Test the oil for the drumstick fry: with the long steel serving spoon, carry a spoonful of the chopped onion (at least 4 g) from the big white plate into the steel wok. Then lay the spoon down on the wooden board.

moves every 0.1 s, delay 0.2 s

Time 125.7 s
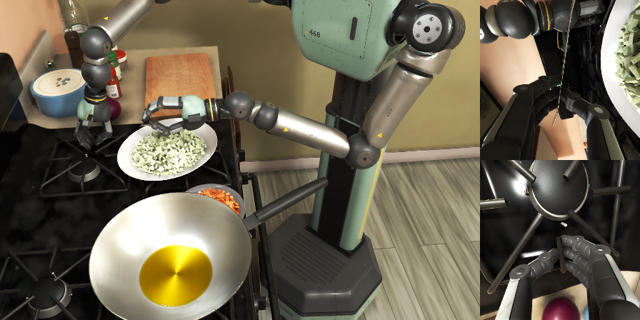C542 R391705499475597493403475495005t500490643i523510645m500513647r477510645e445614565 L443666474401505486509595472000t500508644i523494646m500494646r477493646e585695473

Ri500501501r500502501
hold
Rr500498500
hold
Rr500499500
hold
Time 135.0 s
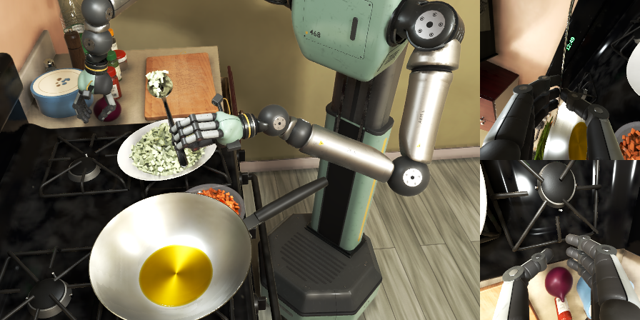C542 R395685505475597493403475495020t500480644i523518647m500518647r477518646e446605574 L467656440406497466484593534000t500508644i523494646m500494646r477493646e603684438

Le489466472
Le488466476
Le487465478
Le485464480
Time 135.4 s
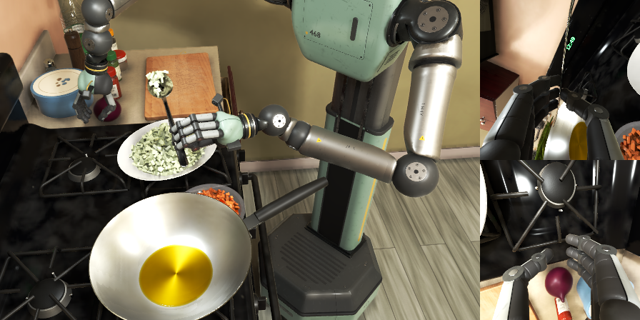C542 R395685504475597493403475495020t500480644i523518647m500518647r477518646e446605574 L467656440406497466484593534000t500508644i523494646m500494646r477493646e600671424

Le484464483
L502498499e483463486
Le483463489
Le481462492
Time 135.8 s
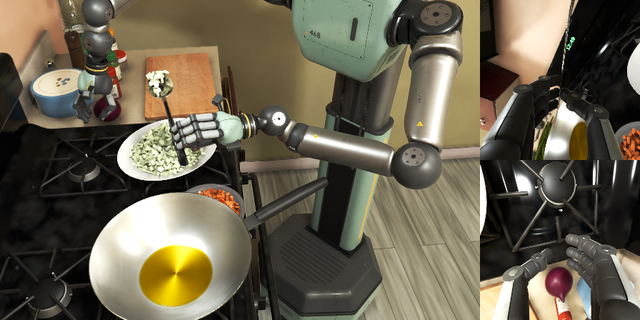C542 R395686504475597493403475495020t500480644i523518647m500518647r477518646e446605574 L467656440406497466484593534000t500508644i523494646m500494646r477493646e594656415

Le484470496
Le486475497
Le486474497
Le486474497
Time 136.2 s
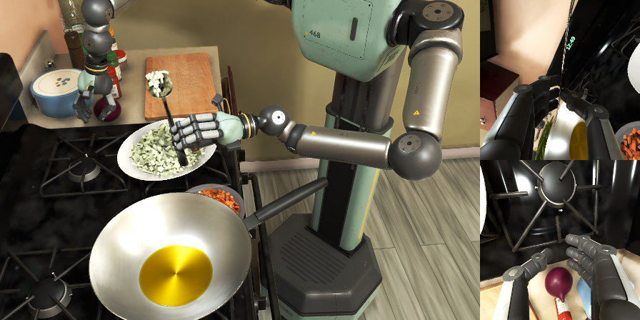C542 R395686504475597493403475495020t500480644i523518647m500518647r477518646e446605574 L467656439406497466484593534000t500508644i523494646m500494646r477493646e590646412

Le486474497
hold
L502499500500500501500
hold
L503498495
L503498487
L505497477
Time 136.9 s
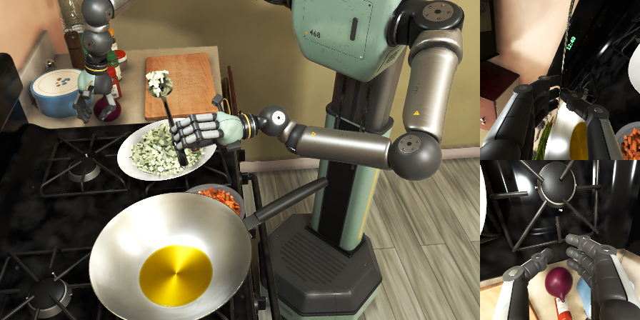C542 R395685504475597493403475495020t500480644i523518647m500518647r477518646e446605574 L467656439406496466484593534000t500508644i523494646m500494646r477493646e590646413

L506497469m500515493
L507497465501501499500e523483488
L507498463e523482489
L507497461500501499500e522484491
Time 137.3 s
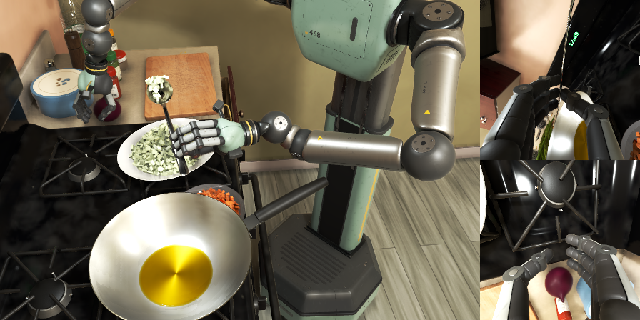C542 R395686504475597493403475495020t500480644i523518647m500518647r477518646e446605574 L468655430406496466484593534000t500508644i523494646m500494646r477493646e597644410

L507497462e520487493
L507496462500501500500e518490495
L507497463e516490496
L508497462500501500500
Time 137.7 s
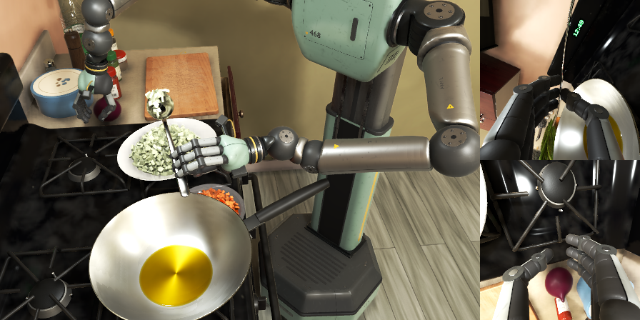C542 R395685504475597493403475495020t500480644i523518647m500518647r477518646e446605574 L470655414406498467486593534000t500508644i523494646m500494646r477493646e606637406

L507497463
L507497462501501499500
L507497463
L507496464500501500500e503491498
